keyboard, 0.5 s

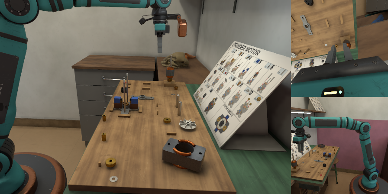R 73 152 987, 5 100 0, 4 0 100, 23. Camera 357, 1 38 93, 100 -2 0

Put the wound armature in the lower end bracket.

> d45 f10 w19 j2
